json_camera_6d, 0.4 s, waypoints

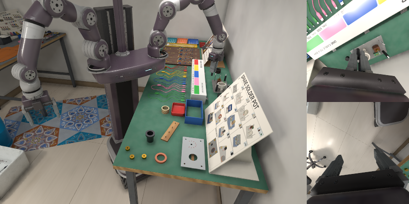R -480 72 827, 0 81 59, 87 -29 40, 94. L 391 -210 1225, -1 82 57, 77 -36 53, 11. Base. Camera 1482, 0 -81 -58
{"right": {"position": [-0.480, 0.072, 0.827], "rotation": [-0.497, -0.509, 0.703, 0.868, -0.291, 0.403], "gripper": 0.094}, "left": {"position": [0.391, -0.210, 1.225], "rotation": [-0.639, -0.448, 0.625, 0.769, -0.360, 0.528], "gripper": 0.011}, "base": [0.000, 0.000, 0.000]}

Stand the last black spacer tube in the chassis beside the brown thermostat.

{"right": {"position": [-0.479, 0.071, 0.827], "rotation": [-0.496, -0.510, 0.703, 0.868, -0.290, 0.403], "gripper": 0.094}, "left": {"position": [0.447, -0.249, 1.299], "rotation": [-0.639, -0.452, 0.622, 0.769, -0.370, 0.521], "gripper": 0.009}, "base": [0.000, 0.000, 0.000]}
